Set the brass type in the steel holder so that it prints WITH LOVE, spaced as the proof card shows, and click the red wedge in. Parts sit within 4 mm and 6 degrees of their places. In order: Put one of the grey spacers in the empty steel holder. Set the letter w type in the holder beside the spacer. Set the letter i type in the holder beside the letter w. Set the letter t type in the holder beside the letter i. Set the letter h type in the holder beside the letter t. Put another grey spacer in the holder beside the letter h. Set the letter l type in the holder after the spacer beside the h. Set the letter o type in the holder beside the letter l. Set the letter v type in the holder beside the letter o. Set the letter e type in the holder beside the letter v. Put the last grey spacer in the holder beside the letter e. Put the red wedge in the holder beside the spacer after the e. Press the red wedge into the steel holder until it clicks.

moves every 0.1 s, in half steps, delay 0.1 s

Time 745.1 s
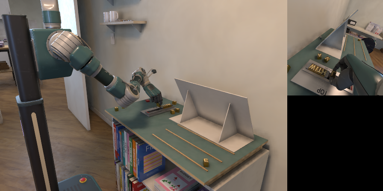C519 R524613543526595518557500418011t515528624i515564625m506545563r490542556l478541551e480576475

hold
hold
R500502498509498504500
R503510494517498505500
R503520493513500505500
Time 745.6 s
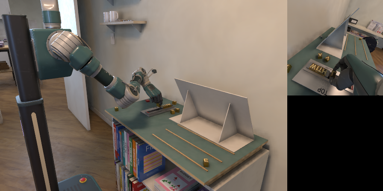C519 R525614543524594522557505418011t515528624i515564625m506545563r490542556l478541551e480577474

R499524496507500503500
R498520498
R500512498500500500500
R502506500494500497500
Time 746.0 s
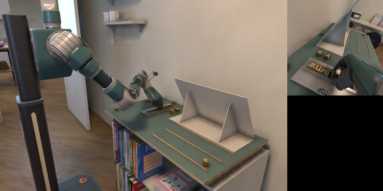C519 R525619542522594527557510419011t515528624i515564625m506545563r490542556l478541551e479579470

R504502503491500494500
R503502507489500492500
R501502508487500492500
R497504506491500492500
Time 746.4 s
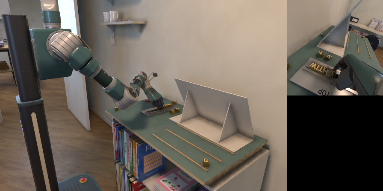C519 R526620543526594521557502418011t515528624i515563625m506545563r490542556l478541551e479579472

R495504503495500495500
R496504501
R498502502
hold
